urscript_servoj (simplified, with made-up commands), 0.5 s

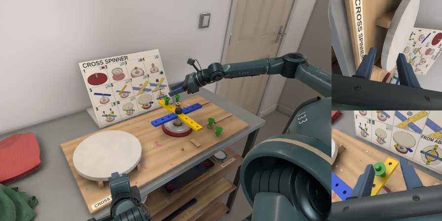R joints 95 26 -102 81 -104 24 24, 655 1 155, 61 59 -53, 69 -73 -1, 47. L joints -47 49 38 128 -112 30 81, 402 401 68, 88 -21 -43, 42 -10 90, 38. Torso joints 335. Base. Camera 3 531 588, 67 -51 -54, -59 -81 3
right: servoj([1.6551, 0.4590, -1.7838, 1.4102, -1.8196, 0.4250, 0.4260])
right: rq_move(147)
left: servoj([-0.8164, 0.8630, 0.6626, 2.2320, -1.9586, 0.5287, 1.4117])
left: rq_move(166)
set_torso([0.335])
set_base([0.000, 0.000, 0.0000])

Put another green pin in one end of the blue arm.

right: servoj([1.6143, 0.5329, -1.8117, 1.2613, -1.7715, 0.3602, 0.3563])
left: servoj([-0.8156, 0.8625, 0.6585, 2.2297, -1.9599, 0.5260, 1.4101])
set_torso([0.336])
set_base([0.000, 0.000, 0.0002])
